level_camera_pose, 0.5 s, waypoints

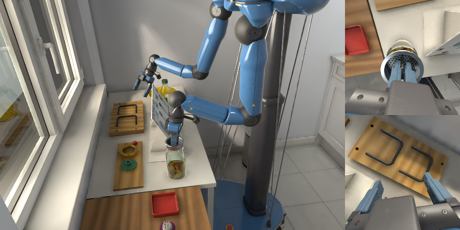R -254 753 1618, -49 85 -22, -66 -20 72, 94. L -34 737 1015, -10 99 3, 25 0 97, 11. Base. Camera 925, -3 50 86, 100 6 0
R437688654451585478434480572094 L491684504490599503525500597011 B500500500

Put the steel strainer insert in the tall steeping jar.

R437688654451584478434480572094 L492688504490599503525500597007
